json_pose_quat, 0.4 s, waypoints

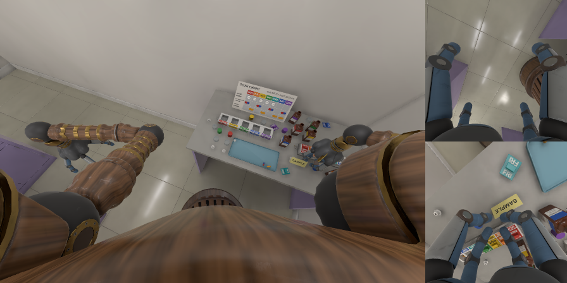R 315 -574 89, 0 -1 -100, 97 -24 0, 31, tips 0 -25 179, 25 0 179, 0 25 179, -25 0 178. L 437 650 72, 0 0 -100, 69 -73 0, 195, tips 0 110 179, 110 0 179, 0 -110 179, -110 0 179. Camera 97 -7 845, 44 -3 -90, -8 -100 0
{"right": {"position": [0.315, -0.574, 0.089], "rotation": [0.002, 0.787, 0.618, -0.003], "gripper": 0.031, "thumb": [0.000, -0.025, 0.179], "index": [0.025, 0.000, 0.179], "middle": [0.000, 0.025, 0.179], "ring": [-0.025, 0.000, 0.178]}, "left": {"position": [0.437, 0.650, 0.072], "rotation": [0.002, -0.929, -0.370, -0.002], "gripper": 0.195, "thumb": [0.000, 0.110, 0.179], "index": [0.110, 0.000, 0.179], "middle": [0.000, -0.110, 0.179], "ring": [-0.110, 0.000, 0.179]}}

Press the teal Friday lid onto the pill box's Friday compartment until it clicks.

{"right": {"position": [0.279, -0.453, 0.079], "rotation": [-0.001, 0.913, 0.407, -0.002], "index": [0.025, 0.000, 0.178], "ring": [-0.025, 0.001, 0.179]}, "left": {"position": [0.437, 0.651, 0.072]}}
